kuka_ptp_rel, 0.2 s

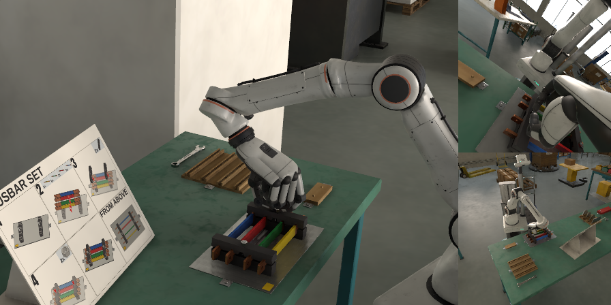R joints -25 30 83 -48 138 134, 475 187 916, -5 -3 -100, -94 -32 6, 0, tips 24 53 154, 26 80 157, 9 64 90, -14 61 80, -31 59 72. Torso joints 413. Base. Camera -545 1387 1772, 64 -65 -41, -70 -72 4

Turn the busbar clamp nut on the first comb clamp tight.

PTP_REL {A1 3.72, A2 -0.37, A3 0.57, A4 9.58, A5 -2.90, A6 12.94}
